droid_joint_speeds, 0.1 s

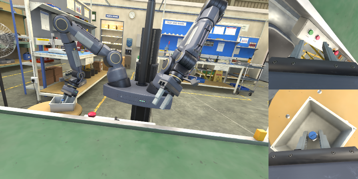R joints 45 42 -28 133 134 48 -2, 266 -444 676, 53 -15 -84, -27 -96 0, 28. L joints 24 7 19 140 10 9 31, 359 172 857, 40 -34 -85, 65 -55 53, 50. Torso joints 435. Camera 908 201 1089, -92 -25 -31, -29 95 10

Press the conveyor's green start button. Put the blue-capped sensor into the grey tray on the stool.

[-0.01, -0.07, -0.01, 0.03, -0.04, -0.03, 0.02, 0.62, 0.01, 0.00, 0.00, 0.00, 0.00, -0.01, -0.01, 0.55, 0.002]
